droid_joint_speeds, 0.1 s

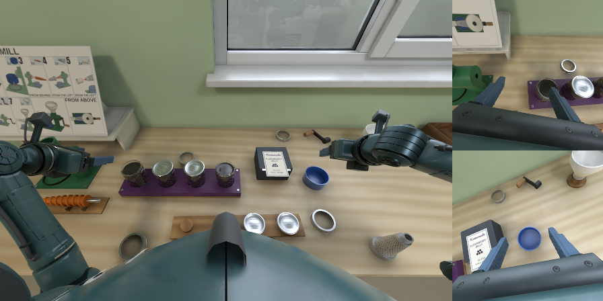R joints 45 77 -57 129 42 -71 -112, 452 -339 174, 59 -13 -80, -21 -98 0, 80. L joints 11 9 34 127 30 -103 147, 439 383 189, 69 -9 -71, -24 -97 -10, 86. Torso joints 396. Base. Head 0 47. Camera 109 0 563, 68 0 -73, 0 -100 0

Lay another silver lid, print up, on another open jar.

[0.00, 0.00, 0.00, 0.00, 0.00, 0.01, 0.00, 0.28, 0.07, 0.04, -0.26, -0.02, -0.05, 0.01, -0.52, 0.22, 0.002, 0.000, 0.000, 0.00, 0.00, 0.00]
